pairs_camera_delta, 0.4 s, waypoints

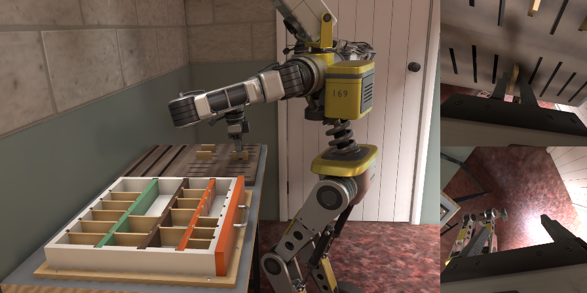R 368 -299 1705, 6 95 30, 58 -28 77, 110. L 73 24 1358, 16 95 28, 16 -30 94, 26. Base. Camera 455, -6 -95 -30

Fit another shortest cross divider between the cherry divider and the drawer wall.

R: position x=+0 y=+0 z=+0 | L: position x=+0 y=+1 z=+0 grip=-26 | base forward=+0 left=+0 turn_left=+0.0
